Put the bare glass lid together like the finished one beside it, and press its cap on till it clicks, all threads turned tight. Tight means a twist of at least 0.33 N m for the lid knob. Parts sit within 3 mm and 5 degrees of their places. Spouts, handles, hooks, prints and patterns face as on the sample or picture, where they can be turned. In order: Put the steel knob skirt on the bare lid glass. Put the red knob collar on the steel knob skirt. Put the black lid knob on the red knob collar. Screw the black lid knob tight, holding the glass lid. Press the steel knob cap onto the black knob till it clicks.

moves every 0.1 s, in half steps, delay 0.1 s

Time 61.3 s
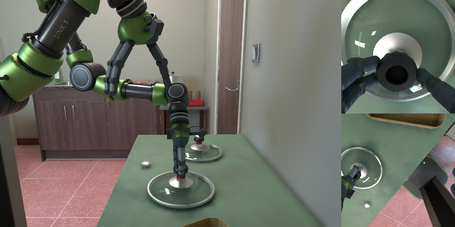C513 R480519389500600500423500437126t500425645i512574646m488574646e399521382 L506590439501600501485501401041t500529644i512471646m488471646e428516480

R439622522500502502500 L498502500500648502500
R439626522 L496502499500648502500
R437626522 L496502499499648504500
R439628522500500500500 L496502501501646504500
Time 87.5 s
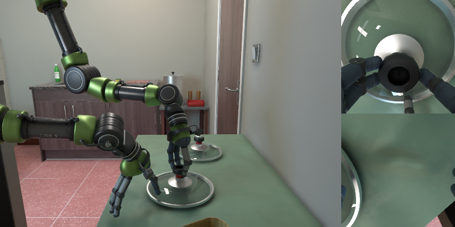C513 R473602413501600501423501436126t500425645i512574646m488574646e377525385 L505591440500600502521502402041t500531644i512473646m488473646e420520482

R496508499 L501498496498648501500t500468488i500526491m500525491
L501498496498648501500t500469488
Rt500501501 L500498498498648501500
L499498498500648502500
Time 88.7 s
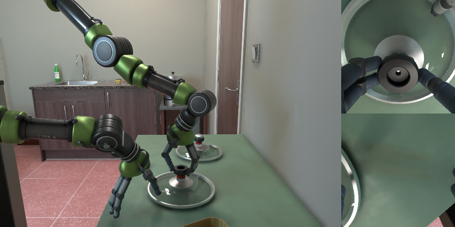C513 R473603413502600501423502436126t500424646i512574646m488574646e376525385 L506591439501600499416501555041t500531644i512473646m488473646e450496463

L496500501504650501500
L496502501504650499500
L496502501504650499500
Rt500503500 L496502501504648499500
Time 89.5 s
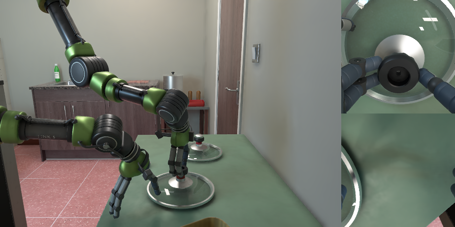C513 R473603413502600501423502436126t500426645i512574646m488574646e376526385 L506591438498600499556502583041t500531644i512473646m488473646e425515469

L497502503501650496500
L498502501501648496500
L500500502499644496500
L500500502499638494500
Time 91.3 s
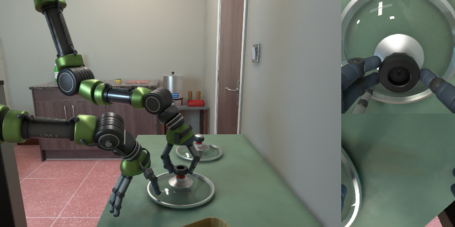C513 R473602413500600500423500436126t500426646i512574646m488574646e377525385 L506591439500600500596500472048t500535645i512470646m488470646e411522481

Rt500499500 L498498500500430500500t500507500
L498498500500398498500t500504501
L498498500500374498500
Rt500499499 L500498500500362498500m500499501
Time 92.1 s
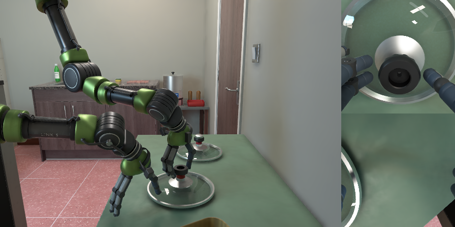C513 R473602413499600500423500436126t500425645i512574646m488574646e377525385 L505591439500600499559501581063t500540646i512461647m488461647e423516470

L500496502502354500500
L500496502500352500500
L498496501500354500500
L498496501502354500500
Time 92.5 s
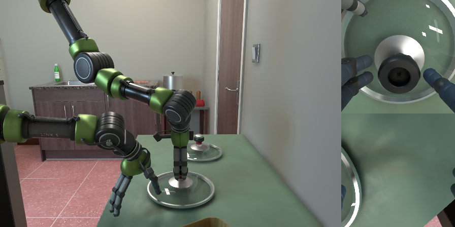C513 R473602413499600500423500436126t500425645i512574646m488574646e377525385 L506591439501600499484501599063t500540646i512461647m488461647e437507463

L497496503502354500500
L497496503501354502500
L497496505500354502500
L497494505500354502500
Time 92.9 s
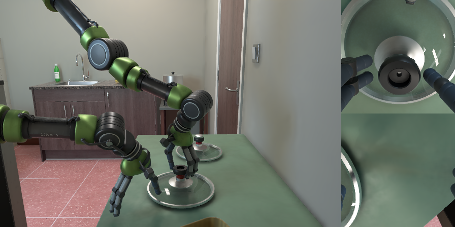C513 R473602413499600500423500436126t500425645i512574646m488574646e377525385 L506591439501600500419501559063t500540646i512461647m488461647e449497462

L497496505500354500500
L497496503500354500500
L495498503498354500500
L494498501498354501500
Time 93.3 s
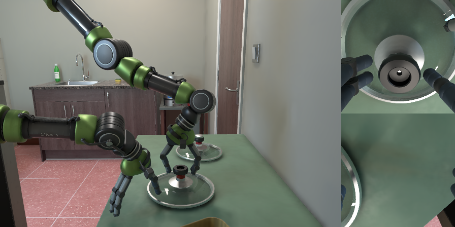C513 R473602413499600500423500436126t500425645i512574646m488574646e377525385 L506591439501600501401502485062t500540646i512461647m488461647e448501469

L496496501498354501500
L496496501498354501500
L496496501498354500500
L494498501498354500500
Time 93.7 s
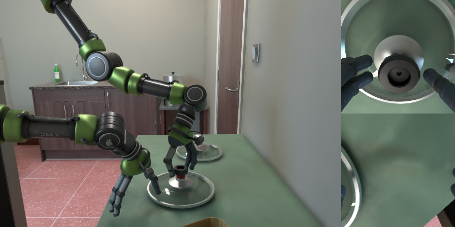C513 R473602413499600500423500436126t500425645i512574646m488574646e377525385 L506591439501600501441501419062t500540646i512461647m488461647e436511477

L494498501498354500500
L494498499496354499500
L496498499499354498500
L496498499499354498500
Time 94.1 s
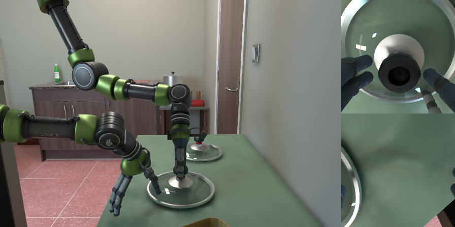C513 R473602413499600500423500436126t500425645i512574646m488574646e377525385 L506591440500600502516502401062t500540646i512461647m488461647e422519482

L497498497499358498500
L499498498497364497500
L499496496497394495500
L501496496497434495500
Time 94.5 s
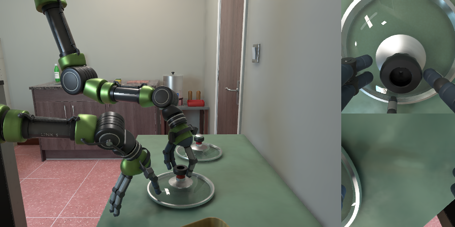C513 R473602413499600500423500436126t500425645i512574646m488574646e377525385 L505591440499600501578501437062t500540646i512461647m488461647e413522482

hold
hold
hold
L498498500500498500500
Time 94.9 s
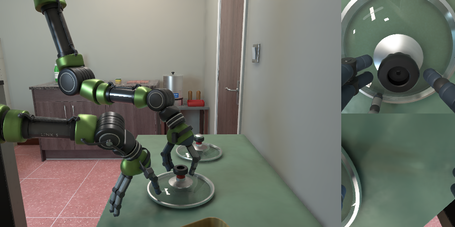C513 R473602413499600500423500436126t500425645i512574646m488574646e377525385 L506591439500600500585500448062t500540646i512461647m488461647e412522482

hold
hold
Lt500499500i500501500m500501500
Lt500495500i500505500m500505500
L498500501500502500500
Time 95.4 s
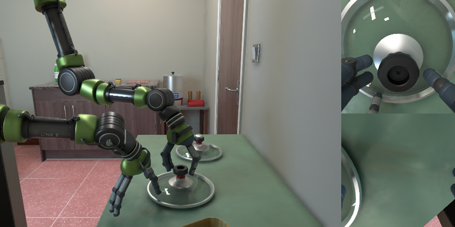C513 R473602413499600500423500436126t500425645i512574646m488574646e377525385 L506591439500600500586500448060t500539646i512462647m488463647e412522482

Lt500495500i500505500m500505500
L498498501500504500500t500495500i500505500m500505500
Lt500495500i500505500m500506500
L498498500500504500500t500495500i500506500m500506500
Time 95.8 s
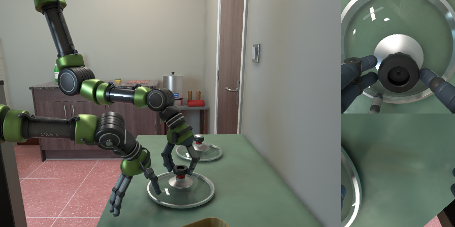C513 R473602413499600500423500436126t500425645i512574646m488574646e377525385 L506591439500600500585500447048t500533646i512468647m488469647e412522482

L498498500500514500500t500501500i500506500m500506500
L498498500500530500500i500506500m500501500
R498502500 L498498500500562500500t500487497i500509498m500509498
R498506500 L498500500500596500500t500472491i500516495m500517495
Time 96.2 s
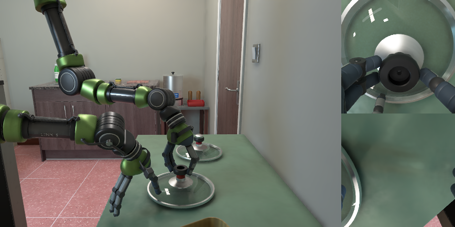C513 R473602413499600500423500436126t500425645i512574646m488574646e377525385 L505591439500600501577500436044t500533646i512472647m488472647e412522482

R496508499 L498500500500622500500t500464485i500523491m500525491
R497510497 L500500498500636500500t500466486i500524491
R497510497 L500498498498642500500i500526491m500526491
Rt500502501 L501498496498644500500
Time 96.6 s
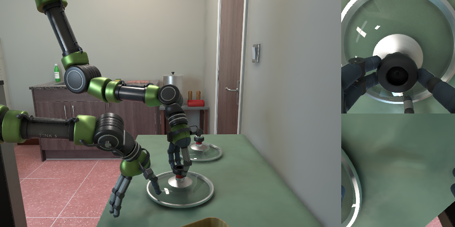C513 R473602413501600501423501436126t500423645i512574646m488574646e377525385 L505591439500600502520502402041t500529644i512472647m488472647e421519482

R496508499 L500498498498646501500m500527490
L501500496498646501500
Rt500503502 L500500498498646501500
Rt500504502 L499500498500644502500
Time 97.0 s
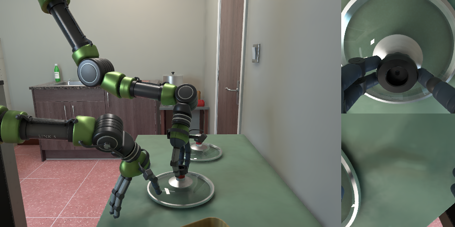C513 R473603413501600501423502436126t500422644i512574646m488574646e377525385 L506591439501600501446502416041t500529644i512472647m488472647e435512478

Rt500505502 L499500498500644502500
L497500497501644502500
Rt500506502 L496500499501646502500
L496502499501646502500
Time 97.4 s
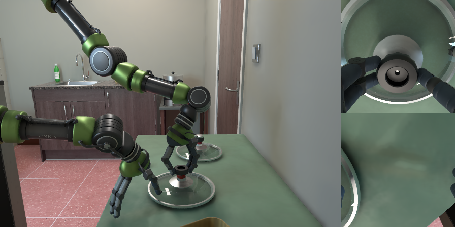C513 R473603413501600501423502436126t500423645i512574646m488574646e377525385 L506591439502600500403502478041t500529644i512472647m488472646e447502470

L496502499501646502500
Rt500505502 L496502501503646503500
Rt500505502 L494502501504646501500
Rt500505503 L494502501504646501500
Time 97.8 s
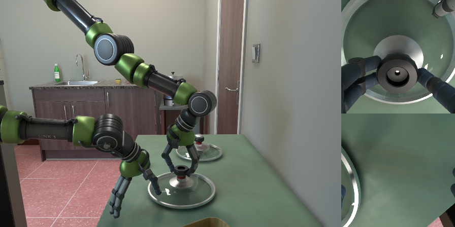C513 R473603413502600501423502436126t500424645i512574646m488574646e376525385 L506591439501600499415501552041t500530644i512472646m488472646e451495462

L494502501504646501500
L494502501504646501500
L495502503504648499500
L495502503502648499500
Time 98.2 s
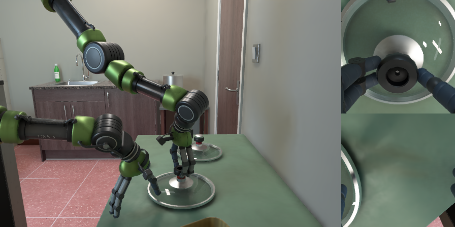C513 R473602413502600502423502436126t500426646i512574646m488574646e376526385 L506591438500600499476501597041t500530644i512472646m488472646e440504462

L495502503502648499500
Rt500503501 L495502503502642499500
L495502503505608497500
Rt500503500 L495502503505566497500
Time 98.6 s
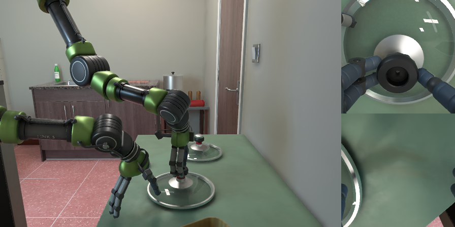C513 R473602413502600502423503436126t500426646i512574646m488574646e376526385 L506591439499600499547501588041t500530644i512472646m488472646e427514468

Rt500502500
hold
hold
hold
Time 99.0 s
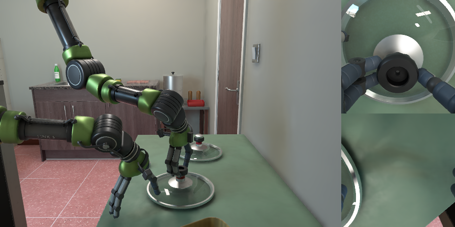C513 R473603413502600502424502436126t500426646i512574646m488574646e376526385 L506591439499600500557500582041t500530644i512472646m488472646e425515469

L498502501500534498500
Rt500501500 L498502501500560498500
L498502501500562498500
Rt500501501
Rt500501501
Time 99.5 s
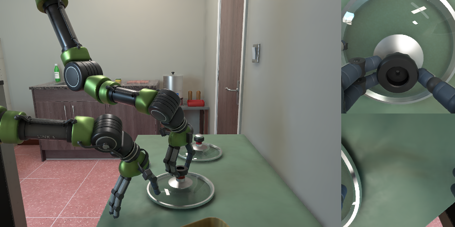C513 R473603413502600502424502436126t500426645i512574646m488574646e376526385 L506591439499600500575501567041t500530644i512472646m488472646e421518472

hold
hold
hold
Rt500501501 Lt500475492i500520494m500520494
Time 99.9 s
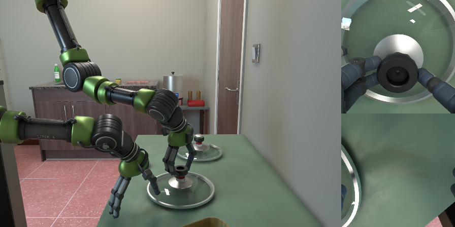C513 R473603413502600502424502435126t500425646i512574646m488574646e376526385 L506591439499600500577500563042t500531645i512472646m488472646e421518472

L498502501500502498500t500491498i500507498m500507498
Lt500501500i500499500m500499500
R500504498 L497498503500504498500t500502500i500498500m500498500
R499488494 L495480505t500502500i500497500m500497500
R495470488 L489458512t500502500i500496500m500496500
R487450476 L475446535499504498500
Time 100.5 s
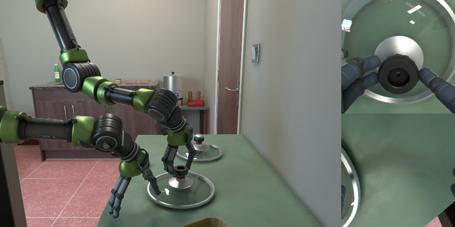C513 R473602412500600501423501436126t500425646i512574646m488574646e376526385 L505589439500600501578500562048t500534645i512469646m488469646e419519473

R482438465t500500499 L454448563499506498500
R474438455t500499499 L433470591i500497500m500498500
R473442450 L423494607500506500500i500498500
R476452455 L417518614500506500500
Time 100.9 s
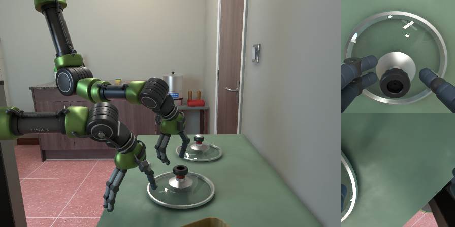C513 R470592406500600500423500436126t500425645i512574646m488574646e371526384 L497583451500600500580500560052t500535645i512466646m488466646e407523482

R480462462 L418534616t500501501
R490476475 L417544616
R493486486 L419548614
L420548610500498500500
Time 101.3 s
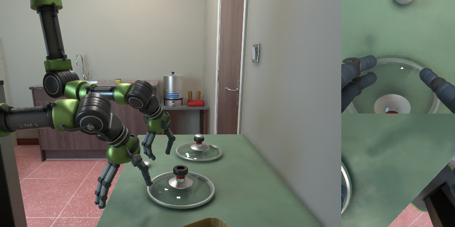C513 R468587401500600500423500436126t500425645i512574646m488574646e368526383 L485589469500600500581500558053t500536646i512466646m488466646e390526491

L426548602500496500500
L437546583
L452542564500496500500
L468530540
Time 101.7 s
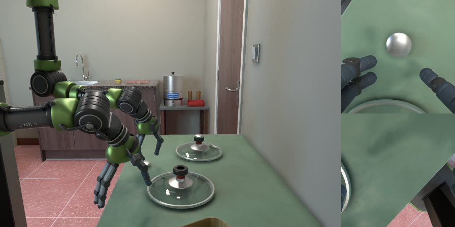C513 R467587401499600500423500436126t500425645i512574646m488574646e368526383 L474597483500600499580500560053t500536646i512466646m488466646e378525495

hold
L492506508
hold
hold
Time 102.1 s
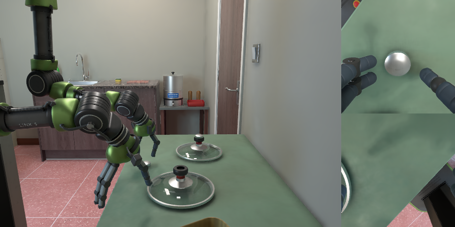C513 R468587401499600500423500436126t500425645i512574646m488574646e368526383 L472599486500600499580500560053t500536646i512466646m488466646e376525495

hold
L500512498502500500500
L500526498
L502534499
L500534500
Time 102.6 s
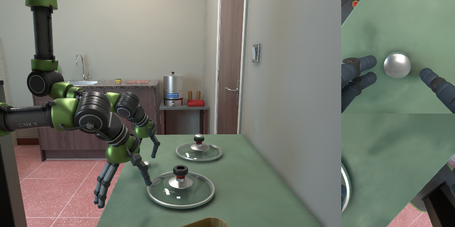C513 R467587401499600500423500436126t500425645i512574646m488574646e368526383 L473602486500600500580500560053t500536646i512466646m488466646e377525495

hold
L498512500
hold
hold
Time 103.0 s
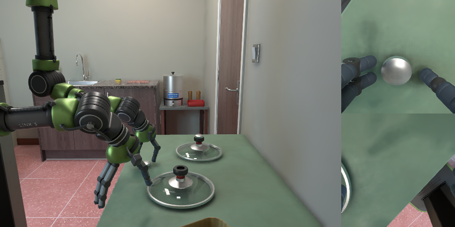C513 R468587401499600500423500436126t500425645i512574646m488574646e368526383 L473605486500600500580500560053t500536646i512466646m488466646e378525495

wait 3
L498498500500498498500t500495500i500505500m500505500
hold
Lt500495500i500505500
Lt500495500i500505500m500505500
